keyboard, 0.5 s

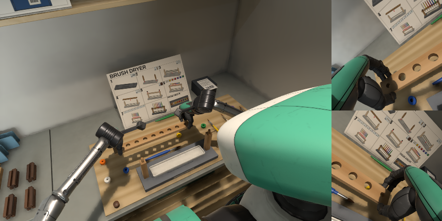R 60 620 612, -1 100 1, -42 -1 91, 31, tips 15 22 124, 24 68 125, 6 68 125, -10 42 57, -22 42 52. L -217 619 482, -1 100 1, 43 1 -90, 31, tips 15 -23 124, 23 -69 125, 6 -70 125, -10 -42 56, -22 -42 51. Base. Camera 763, -3 66 75, 100 5 0

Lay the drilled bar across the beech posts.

R> d76 r29 s42 x15 ring 0 1 -1 little 0 0 -1 L> d77 r30 s44 x15
